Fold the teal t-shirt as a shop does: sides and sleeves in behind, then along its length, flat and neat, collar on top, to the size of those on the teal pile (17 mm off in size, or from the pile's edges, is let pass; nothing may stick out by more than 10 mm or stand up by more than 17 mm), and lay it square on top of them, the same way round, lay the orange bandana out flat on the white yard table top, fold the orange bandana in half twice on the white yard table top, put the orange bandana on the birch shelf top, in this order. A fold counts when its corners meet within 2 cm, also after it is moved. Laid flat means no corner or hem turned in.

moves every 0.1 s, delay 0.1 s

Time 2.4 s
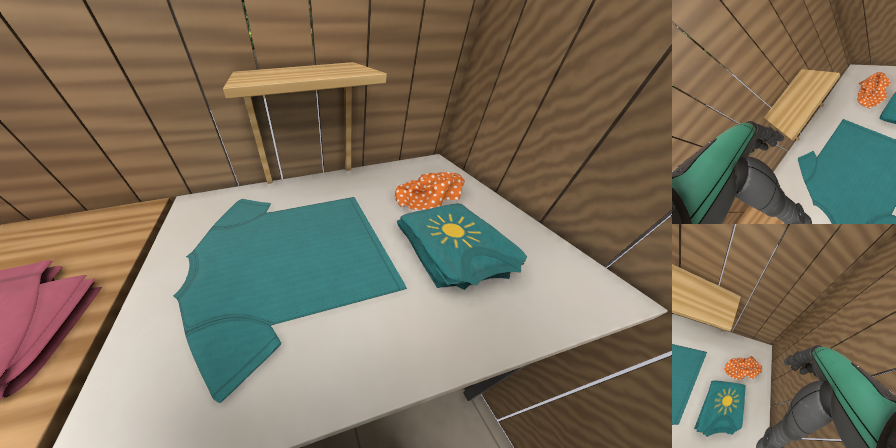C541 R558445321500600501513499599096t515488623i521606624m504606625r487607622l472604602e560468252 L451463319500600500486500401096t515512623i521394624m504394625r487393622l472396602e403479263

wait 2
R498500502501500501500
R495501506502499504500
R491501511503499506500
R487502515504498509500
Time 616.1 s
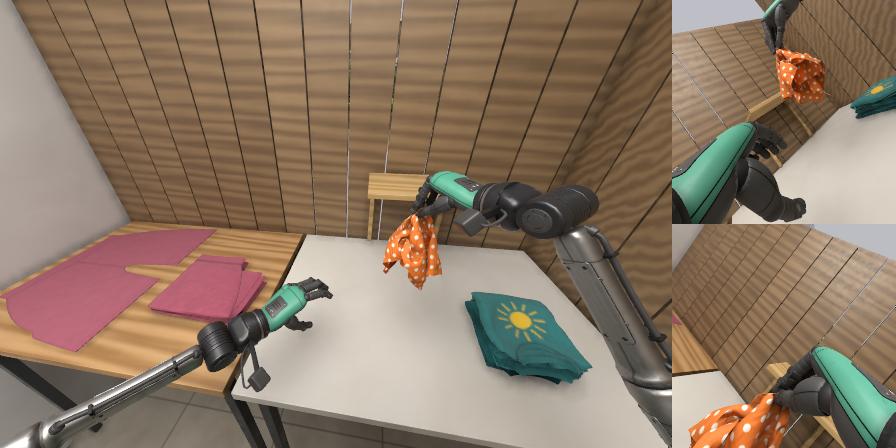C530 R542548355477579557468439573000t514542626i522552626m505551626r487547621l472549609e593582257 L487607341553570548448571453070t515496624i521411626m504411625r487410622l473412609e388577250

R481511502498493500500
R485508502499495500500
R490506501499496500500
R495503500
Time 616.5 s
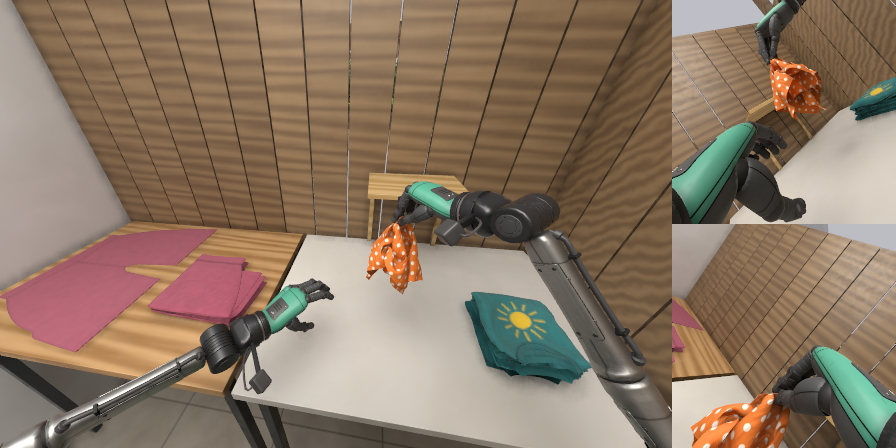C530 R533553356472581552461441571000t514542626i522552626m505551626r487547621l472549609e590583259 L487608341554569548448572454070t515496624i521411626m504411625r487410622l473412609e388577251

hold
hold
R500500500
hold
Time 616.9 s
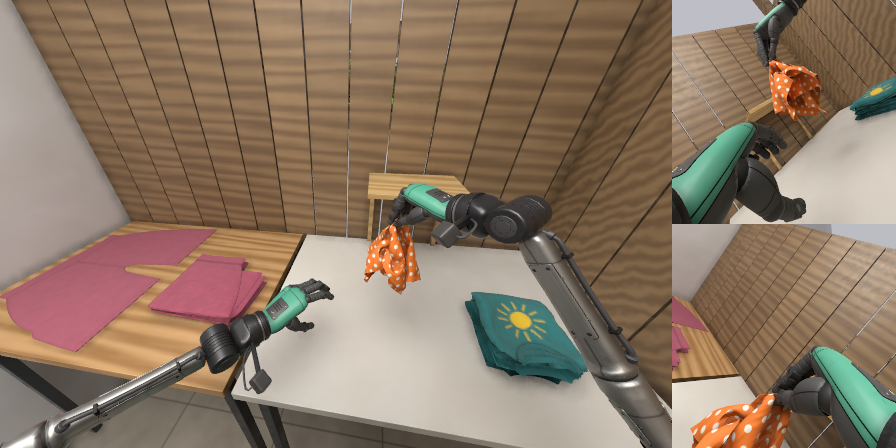C530 R532554356471581551460441570000t514542626i522552626m505551626r487547621l472549609e590583259 L487608341554569548448572454070t515496624i521411626m504411625r487410622l473412609e388577251

hold
hold
hold
hold
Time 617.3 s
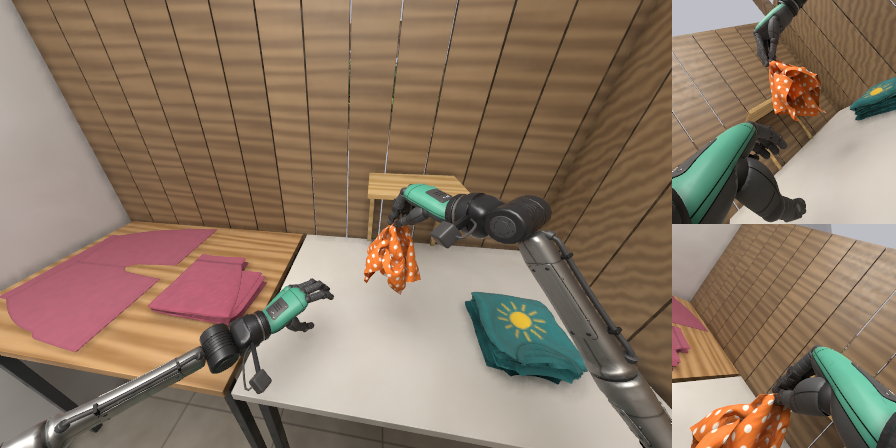C530 R532554356471581551460441570000t514542626i522552626m505551626r487547621l472549609e590583259 L487608341554569548448572454070t515496624i521411626m504411625r487410622l473412609e388577251

L501499500499499499500t500494500i500504500m500505500r500505500l500502500
L502498501497499498500l500502500
L503496502495498496500i500504500m500505500r500505500l499501499
L503494503495497495500t500497500i500504500m500503500r500503500l499498499
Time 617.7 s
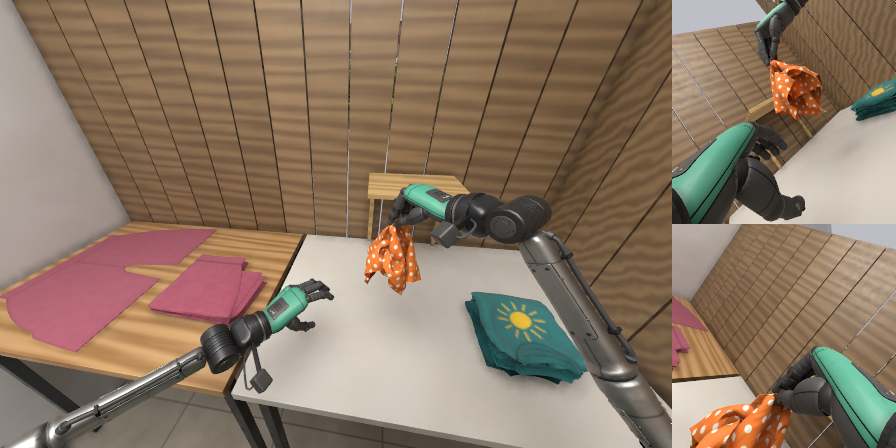C530 R532554356471581551460441571000t514542626i522552626m505551626r487547621l472549609e590583259 L488608341555569547449572453063t515492624i521414626m504414625r487414622l474416611e389578251

L504493503493497494500t500494500i500502500l499498498
L504493503492496493500t500499500l499494498
L505491504490495491500t500495500i500502500m500502500l499499498
L506492504489495490500t500502500i500501500m500501500
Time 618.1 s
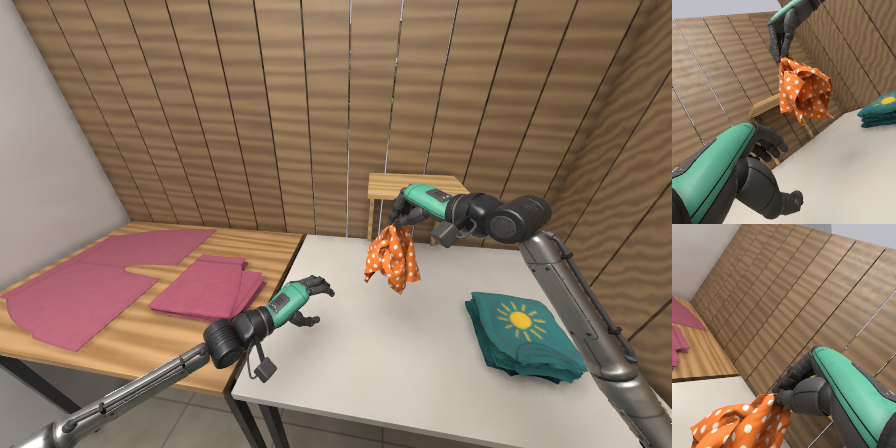C530 R532554356471581551460441571000t514542626i522552626m505551626r487547621l472549609e590583259 L489605342558569543457571444055t515487624i521417626m504417625r487417622l473415610e391581250

L507490505489495490500
L507491506489494490500
L508491505488494490500t500501500
L508492505488494490500
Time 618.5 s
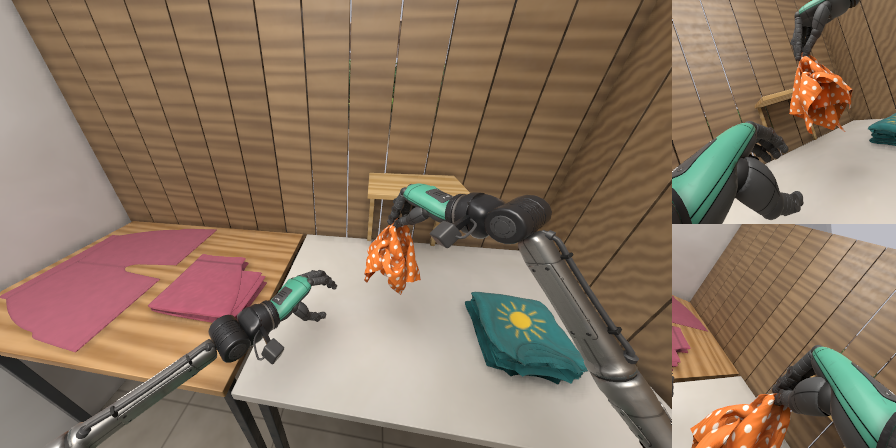C530 R532554356471581551460441571000t514542626i522552626m505551626r487547621l472549609e590583259 L492602344565566537472566431056t515488624i521418626m504418625r487417622l472416609e397587248

L508491505489495490500
L508492505489494490500
L508492505489494490500
L509493505488494489500
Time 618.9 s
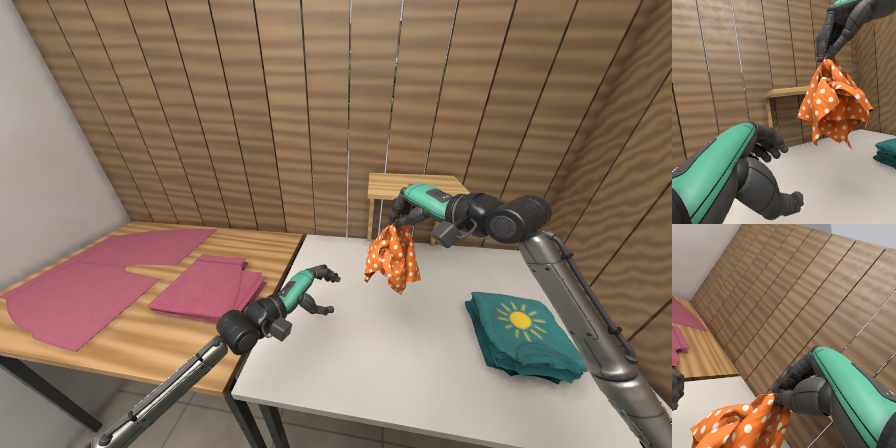C530 R532554356471581551460441571000t514542626i522552626m505551626r487547621l472549609e590583259 L495598346572562532487557419056t515489624i521418626m504418625r487417622l472416609e406595245

L509493505489495489500
L509493505489494490500
L509493505489494490500
L509493505488494490500
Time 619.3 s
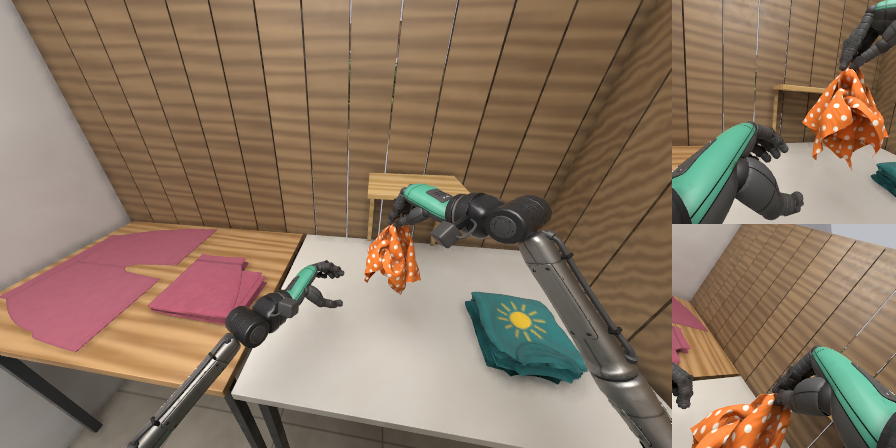C530 R532554356471581551460441571000t514542626i522552626m505551626r487547621l472549609e590583259 L499595348578555528501544410056t515489624i521418626m504418625r487417622l472416609e417601244

L509494505488495490500
L509494505489495490500
L509495505490495491500e521505501
L508495504491495492500e513503504
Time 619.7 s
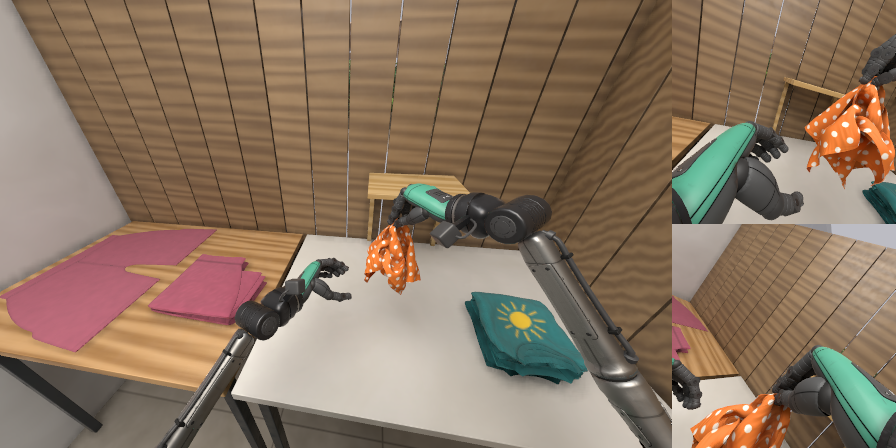C530 R532554356471581551460441571000t514542626i522552626m505551626r487547621l472549609e590583259 L503593350584548525513528405056t515489624i521418626m504418625r487417622l472416609e428605243

L507497503492496494500e507501505
L506497502494497495500e506500504
L505497502495498496500e504500503
L503498501496498497500e501500503
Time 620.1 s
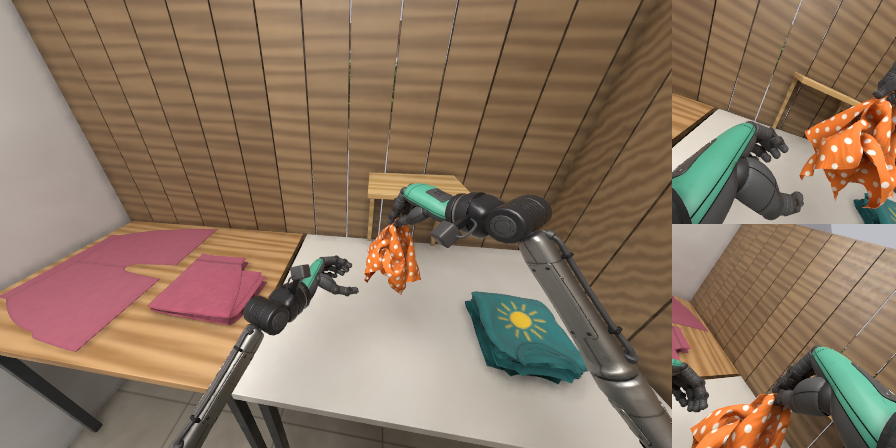C530 R532554356471581551460441571000t514542626i522552626m505551626r487547621l472549609e590583259 L506591351587543525521515403056t515489624i521418626m504418625r487417622l472416609e433606244

L501500501498499498500
hold
L500500500
hold
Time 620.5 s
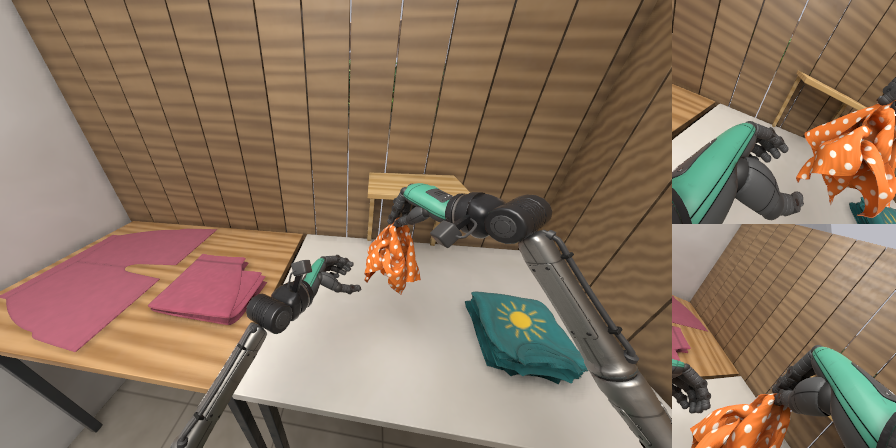C530 R532554356471581551460441571000t514542626i522552626m505551626r487547621l472549609e590583259 L507591352588540525523511403056t515489624i521418626m504418625r487417622l472416609e433605245

hold
Le492498504
Le477493511
Le466488517
Le463484519
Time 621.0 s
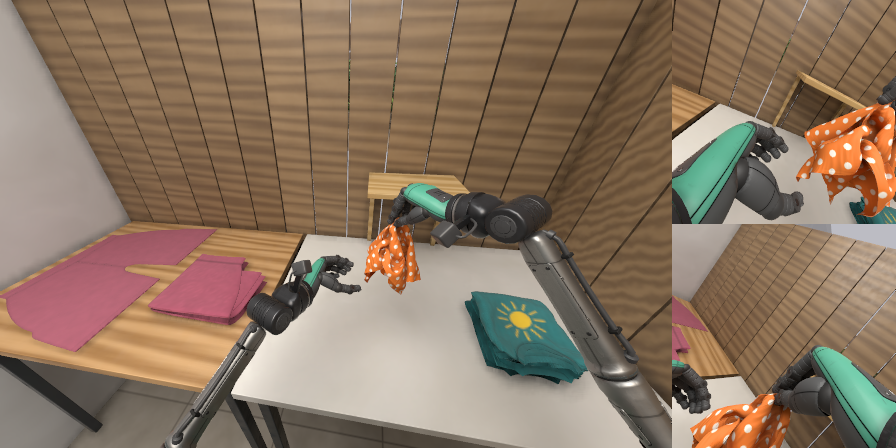C530 R532554356471581551460441570000t514542626i522552626m505551626r487547621l472549609e590583259 L507591352588541525523511403056t515489624i521418626m504418625r487417622l472416609e429604247

Le465482520
Le468481520
Le471480520
Le474479519
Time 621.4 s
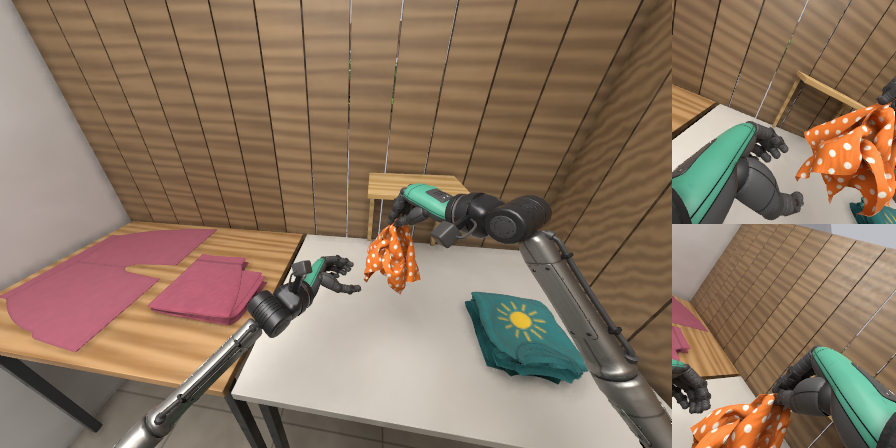C530 R532554356471581551460441571000t514542626i522552626m505551626r487547621l472549609e590583259 L507591352588541525523511403056t515489624i521418626m504418625r487417622l472416609e415598255

L499500500t500499500m500501500l500502500e476477519
L499500499500499500500t500495500i500505500m500505500r500505500l500507500e485484513
L500500498500497500500e496496503
L503500496500495500500t500495500i500505500m500505500r500505500l500506500e508508495
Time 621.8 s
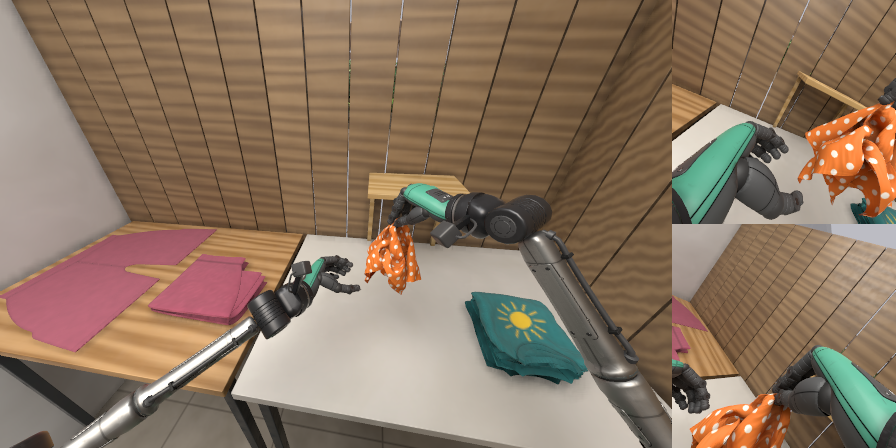C530 R532554356471581551460441570000t514542626i522552626m505551626r487547621l472549609e590583259 L507591352588540526524511403051t515486624i521420626m504421625r487419622l472420609e406590261

L504499495500493500500t500496500i500505500m500505500r500505500e515514489
L506499495500491500500t500496500
L506499495500489500500m500501500r500503500
L507500496500488500500t501489498i500506499m500503499
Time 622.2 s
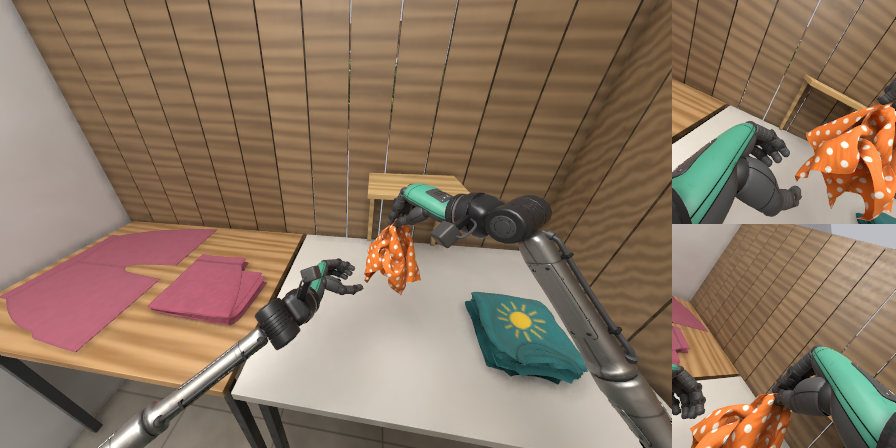C530 R532554356471581551460441570000t514542626i522552626m505551626r487547621l472549609e590583259 L508591350584541535534511407040t515481624i521426626m504427625r487425622l472424609e411594258

L507500496500488500500t500499500i500502500m500501500
L508500497500488500500i500499500m499500500
L508500497500488500500m500499500
L509501499500488500500i500499500m500499500
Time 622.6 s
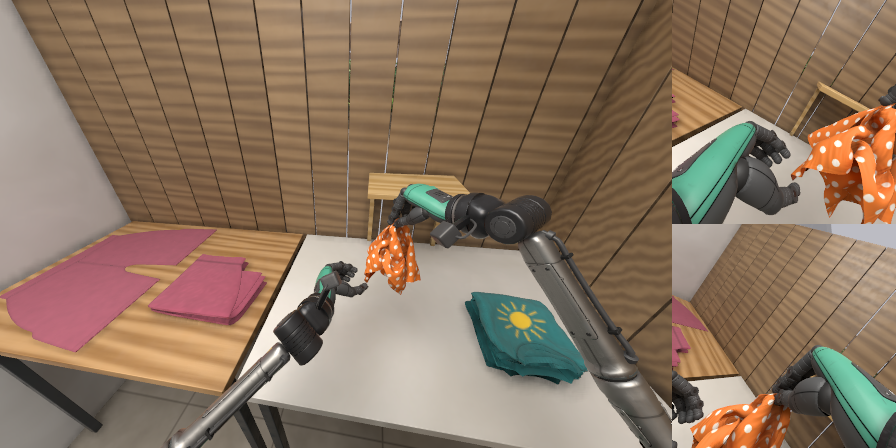C530 R532554356471581551460442571000t514542626i522552626m505551626r487547621l472549609e590583259 L511591350577541549549511413036t515479624i521427625m504427625r487426622l472424609e423601252

L509502502500488500500e526507499
L510504505500489500500e521503506
L509505507500490500500e518501509
L508504506500492500500e515499508
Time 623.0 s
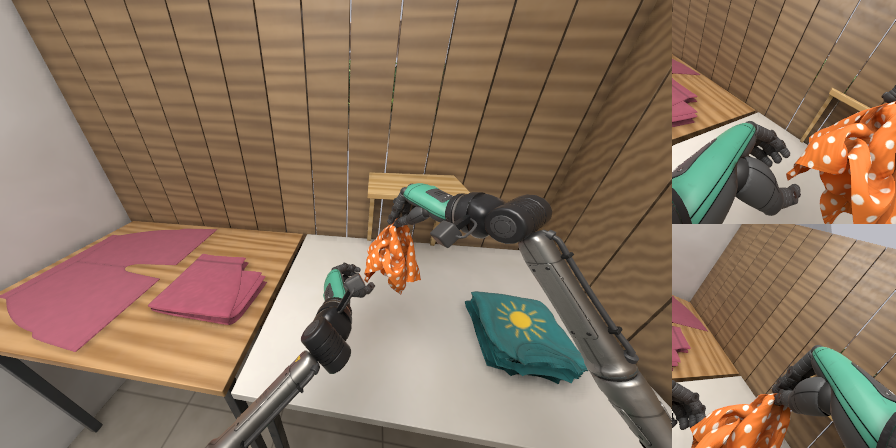C530 R532554356471581551460442571000t514542626i522552626m505551626r487547621l472549609e590583259 L514592351569541561562511422038t515479624i521427625m504427625r487426622l472424609e434604251

L506502504500494500500e510499508
L504501502500496500500e505498506
hold
hold
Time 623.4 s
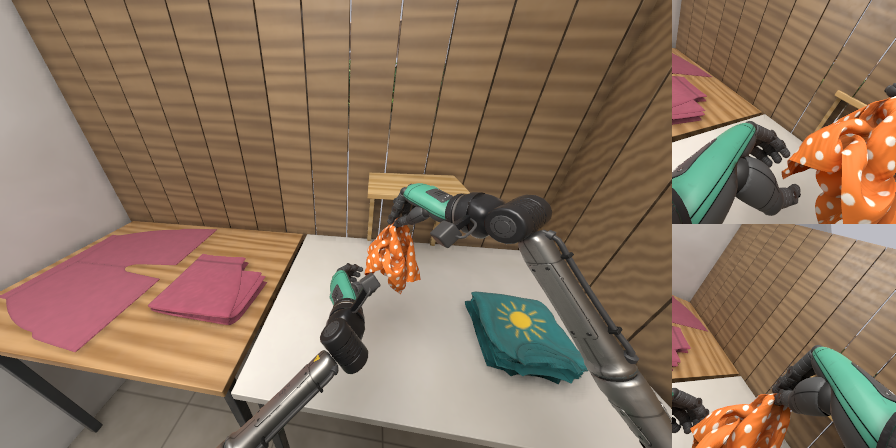C530 R532554356471581551460441570000t514542626i522552626m505551626r487547621l472549609e590583259 L516593353563541566568511428038t515479624i521427625m504427625r487426622l472424609e438604254

L500500500
hold
Lt500498500i500503500m500502500r500502500l500503500
Lt500495500i500505500m500505500r500505500l500506500
Li500505500r500505500
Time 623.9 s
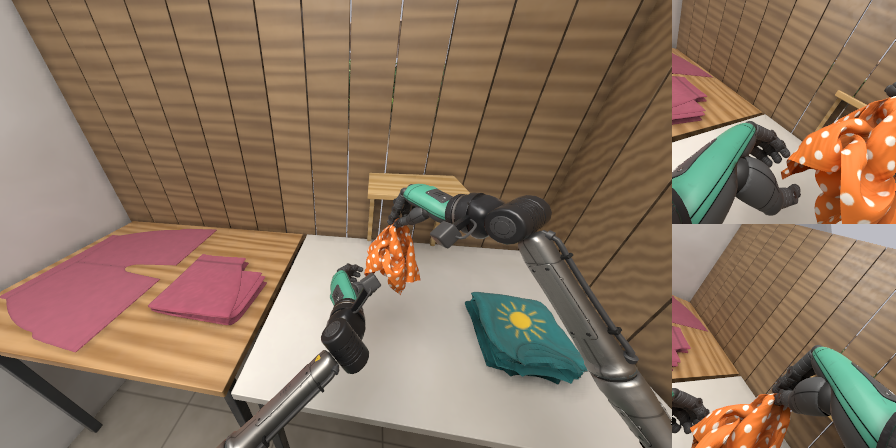C530 R532554356471581551460441571000t514542626i522552626m505551626r487547621l472549609e590583259 L516593353563541566568511428037t515479624i521428625m504427625r487426622l472425609e438604254

Lt500496500i500505500m500505500r500505500l501505500
Lt500496500i500505500m500505500r500505500l501505500
Lt500496500i500505500m500505500r500505500l500505500
Lt500496500i500506500m500505500r500505500l500504500
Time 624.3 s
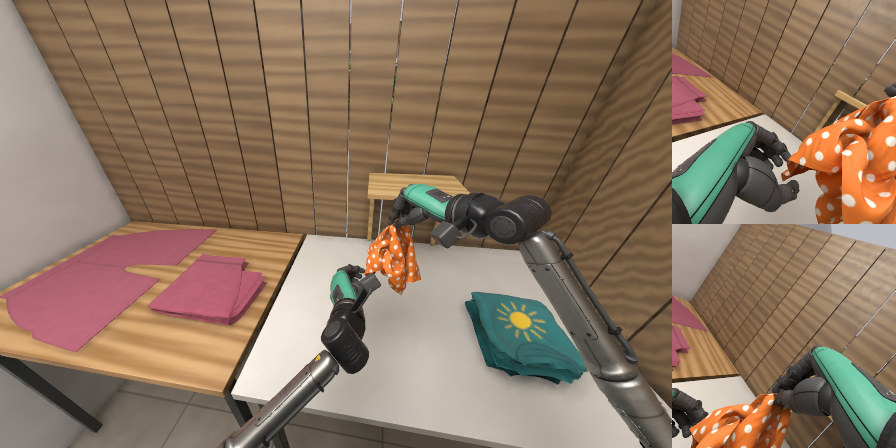C530 R532554356471581551460441571000t514542626i522552626m505551626r487547621l472549609e590583259 L516593353564541566568511428025t515474624i521434626m504433625r487433622l473432609e438604254

Lt500496500i500506500m500505500r500505500l500504500
Lt500496500i500506500m500505500r500505500l500505500
Lt500496500i500506500m500505500r500505500
Lt500496500i500506500m500505500r500505500l500505500
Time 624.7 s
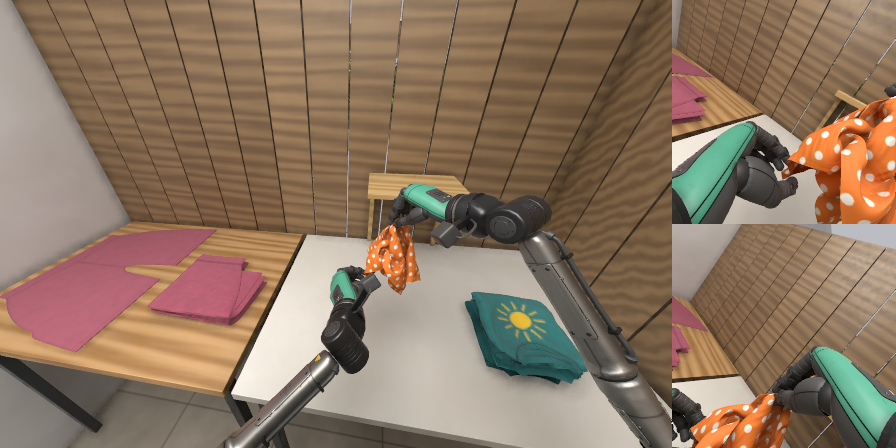C530 R532554356471581551460441571000t514542626i522552626m505551626r487547621l472549609e590583259 L516593353564541566568511427013t515469624i521441626m504440625r487439622l472438609e438604254

Lt500496500i500506500m500505500r500505500l500505500
Lt500495500i500506499m500505500r500505500l500505500
Lt499495500i500507499m500505500r500506500l500505500
Lt499495500m500505500r500506500l500505500
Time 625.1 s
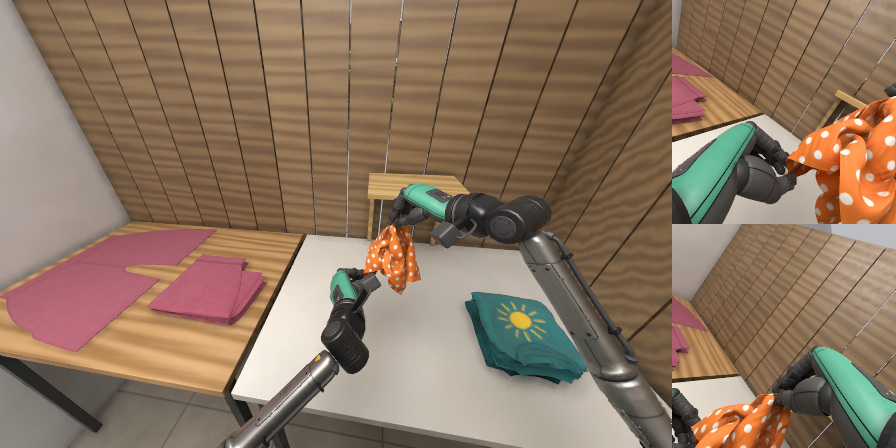C530 R532554356471581551460441571000t514542626i522552626m505551626r487547621l472549609e590583259 L516593353564541566568511427002t516464624i521448626m504446625r487445622l472444609e438604254

Lt500494500m500505500r500506500l500505500
Lt500493500m500505500l501504500
Lt501491498i499504499m500503499
Lt503475490i498512495m501507496
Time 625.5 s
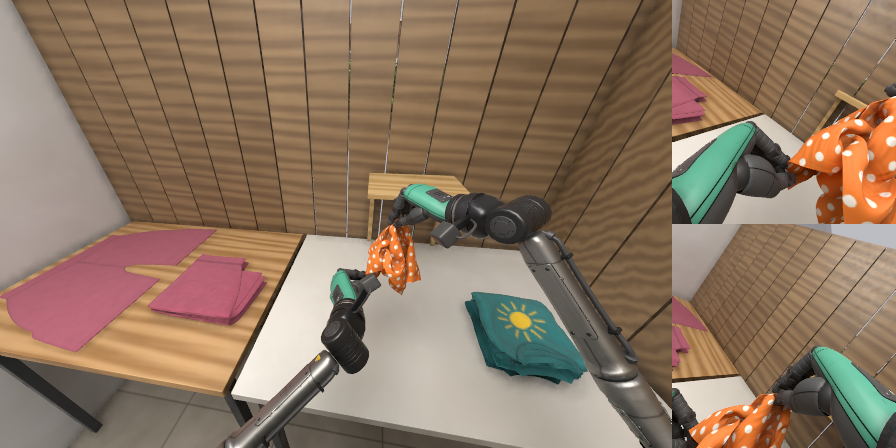C530 R532554356471581551460441571000t514542626i522552626m505551626r487547621l472549609e590583259 L516593353564541566568511427000t514463626i521451625m504451626r487452622l472450609e438604254

Lt505462481i497520491m501510494l500501500
Lt506459476i498524487m501511493
Lt507460477m502510494
Li497523488
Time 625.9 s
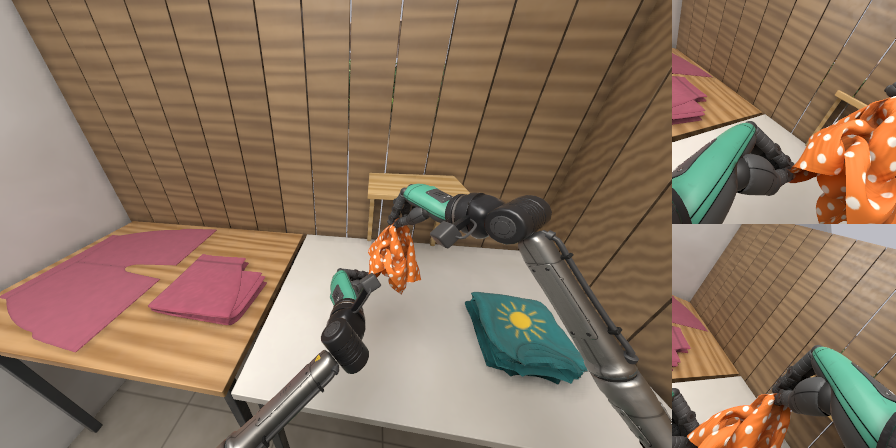C530 R532554356471581551460441571000t514542626i522552626m505551626r487547621l472549609e590583259 L516593353564541566568511427000t514456624i521451625m504456623r487453622l472451609e438604254

hold
Lt507466480
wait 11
L498498500501501501500
R501499499 L496497501501502502500
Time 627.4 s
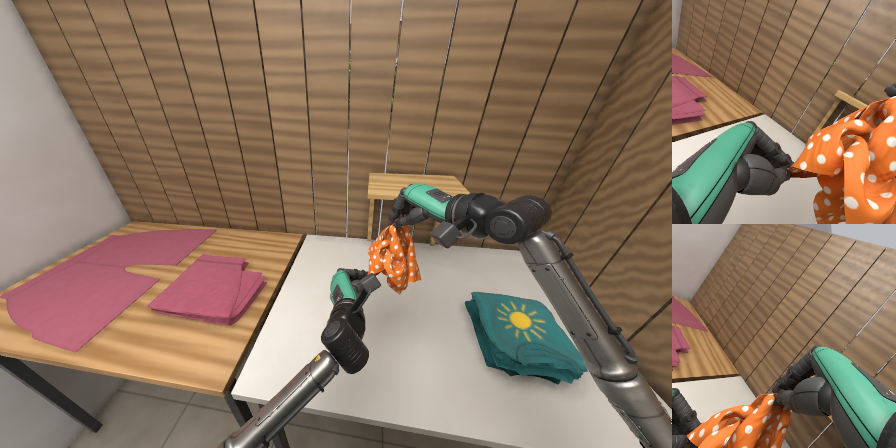C530 R532554356471581551460441571000t514542626i522552626m505551626r487547621l472549609e590583259 L516593353564541566568511427000t513454623i522450626m503456623r487453622l472451609e438604254

L492495502502504503500
R502499500500501500500 L490494502502505504500
R502499500 L488492502502506505500
R502499499 L486489502503507506500
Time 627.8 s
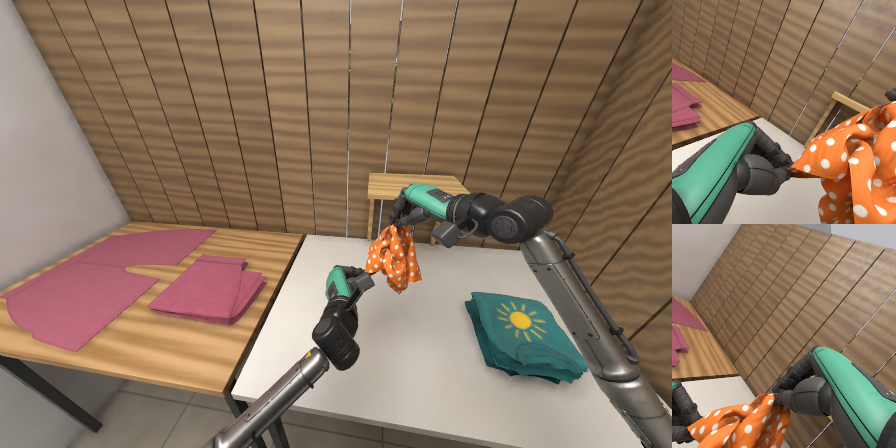C530 R532554356472581551460441571000t514542626i522552626m505551626r487547621l472549609e590583259 L514592354565542563564515425000t513454623i522450626m503456623r487453622l472451609e434603255

R502499499 L484487503504508508500
R503499499500501500500 L484485504504509508500t507467480m502507496
R503499499 L484484504504509508500
R503500499500501500500 L484484504504510509500
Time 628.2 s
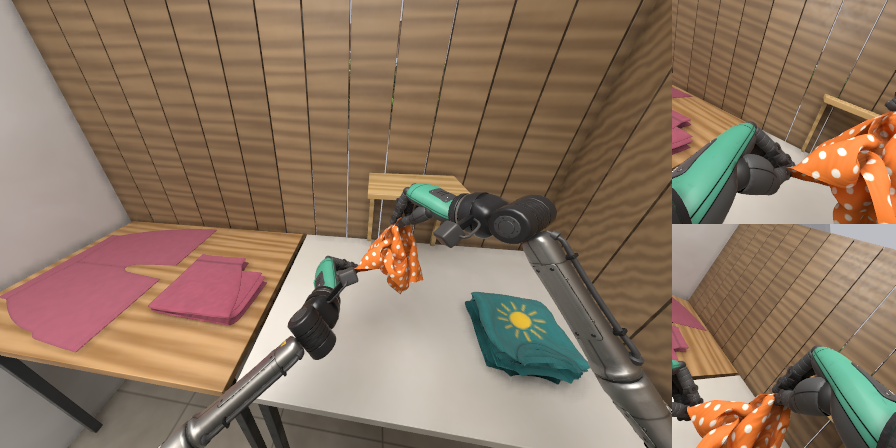C530 R533554355472581551461441571000t514542626i522552626m505551626r487547621l472549609e590583259 L508587354567546558553525419000t513453623i522450626m503456623r487453622l472451609e424600258

R503500500 L485484504504510509500
R503499500500501500500 L485483504504510509500e468477514
R503499499 L485481504504510509500e469475514
R503499499500501500500 L486481505504510509500e470473514
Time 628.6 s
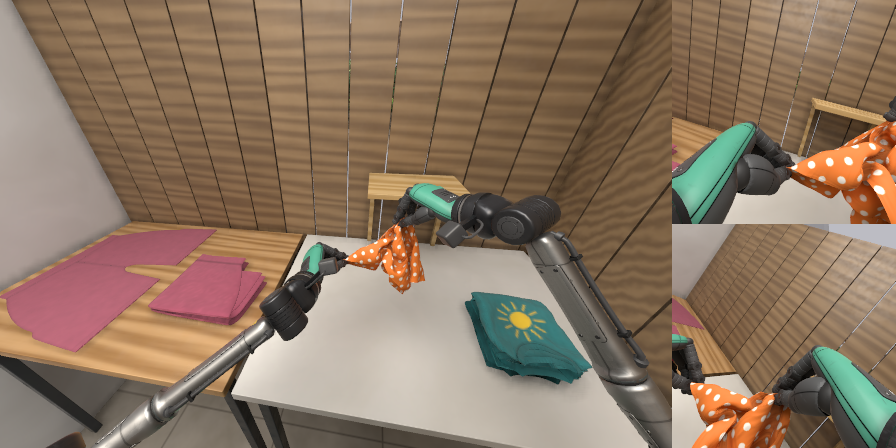C530 R535554355473581552462442572000t514542626i522552626m505551626r487547621l472549609e591583258 L502581356569551552538535415000t514453623i522450626m504455624r487453622l472451609e412592263

R503500499500501500500 L487480505504510509500e473472513
R504500499 L488480505505510509500e475471511
R504500499500501500500 L490479504505510509500e478470511
R503499499 L492479504504510509500e480470511
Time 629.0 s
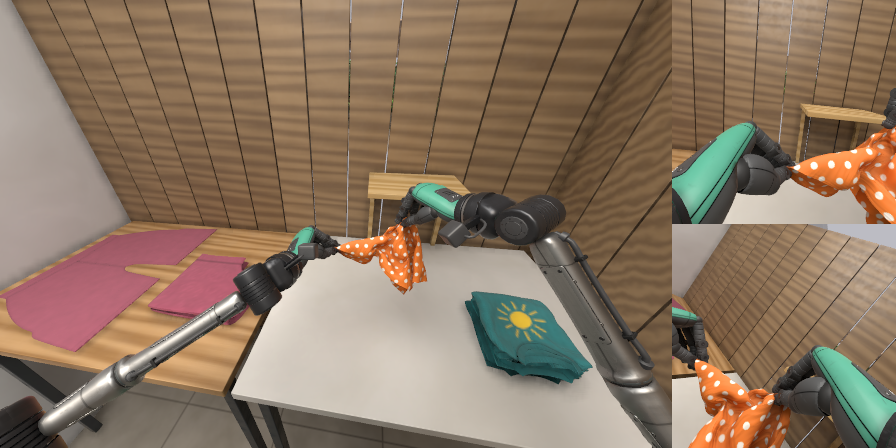C530 R536554355473581552463442572000t514542626i522552626m505551626r487547621l472549609e592583257 L497573357568557546521544413000t514453623i522450626m504455624r487453622l472451609e400581268

R503500499500501500500 L494478503504510509500e483470511
R503500499 L495478503504509509500e486470510
R503500499500501500500 L496478503504509508500
R503500498 L496478502504509508500
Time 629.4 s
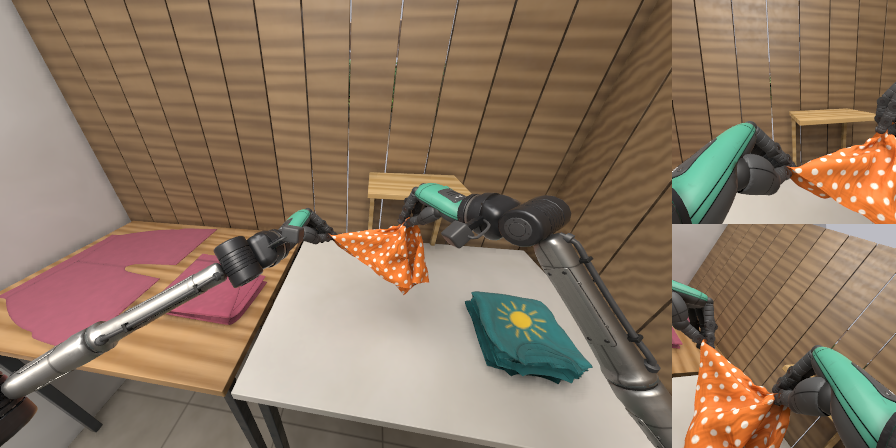C530 R537554355474581552464442572000t514542626i522552626m505551626r487547621l472549609e592583257 L494564358566563540503551414000t514453623i522450626m504455624r487453622l472451609e393569273

R503501498500501500500 L497479501504509508500
R503500499 L498480501503508507500
R502500499500501500500 L499484501502507506500
R502500499 L499487501502506505500
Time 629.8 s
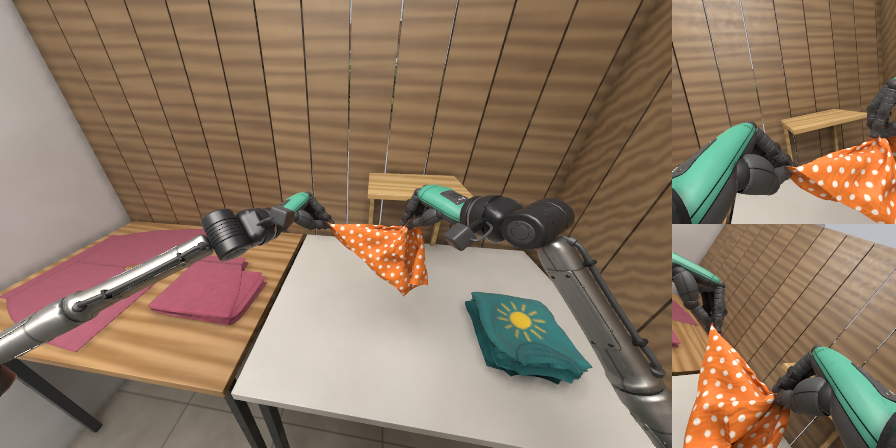C530 R538554354475581553464441573000t514542626i522552626m505551626r487547621l472549609e593584256 L493556359564568536488555417000t513453623i522450626m504455624r487453622l472451609e390559276

L500490500502504504500
L499492500502503503500
R501500500
L500498500
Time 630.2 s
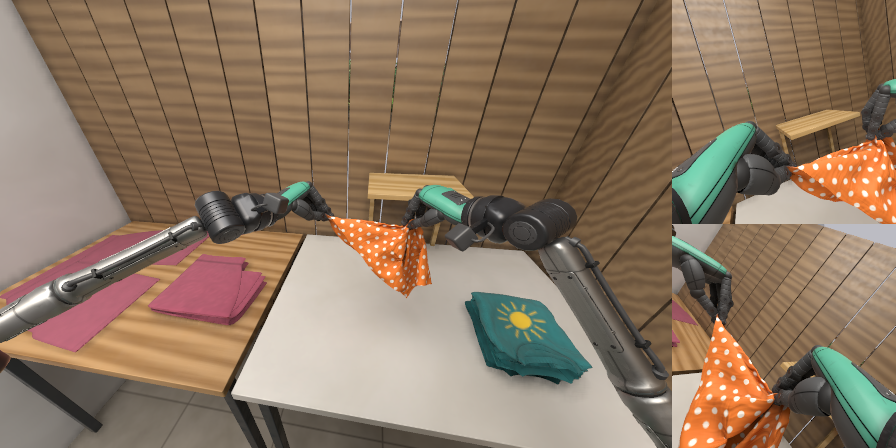C530 R539554354475581553465441573000t514542626i522552626m505551626r487547621l472549609e593584255 L493552359562571534479556420000t513453623i522450626m504455624r487453622l472451609e389555277

hold
L500499500
hold
hold
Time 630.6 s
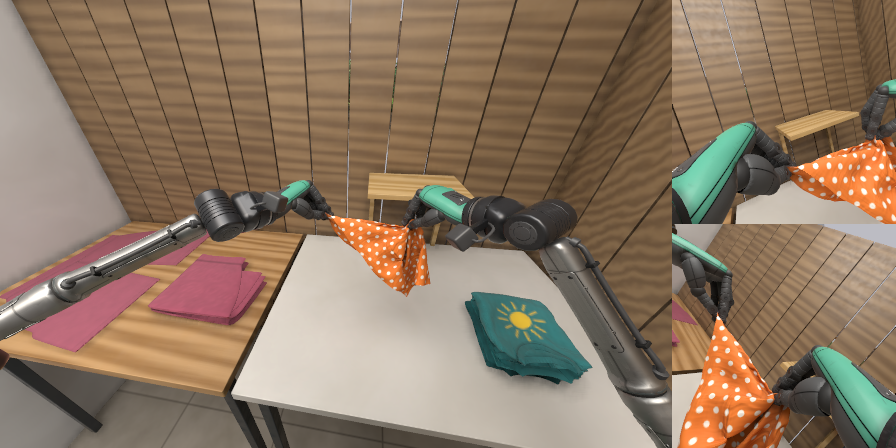C530 R539554354475581553465441573000t514542626i522552626m505551626r487547621l472549609e593584255 L493552359562571533478556420000t513453623i522450626m504455624r487453622l472451609e389555277

hold
hold
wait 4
R499501500500500501500 L500498500
R498503500 L501495499
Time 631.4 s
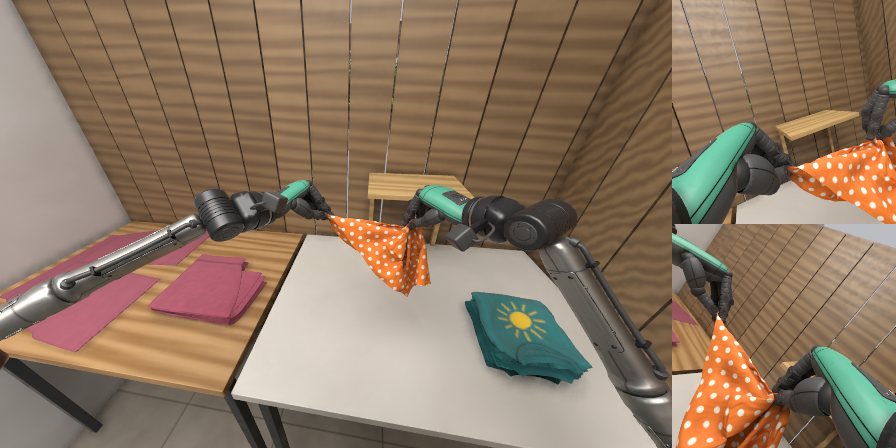C530 R539554354475581553465441573000t514542626i522552626m505551626r487547621l472549609e593584255 L493552359562571533478556420000t513453623i522450626m504455624r487453622l472451609e389555277

R498506500499499502500 L502492499501500500500
R497508500499499502500 L503490499502499500500
R495510501499498502500 L504488499503499500500
R494512501499498503500 L504486498503499500500
